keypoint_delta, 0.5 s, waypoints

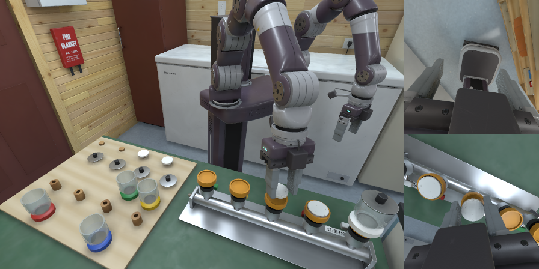R 173 367 336, 2 98 -18, -98 -2 -19, 41. L 534 442 675, 0 100 0, -86 0 -51, 94. Base. Camera 537, -1 54 84, 100 2 0

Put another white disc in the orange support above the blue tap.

R499512500491499497511499501 L500500500500500500500500500 B500500500
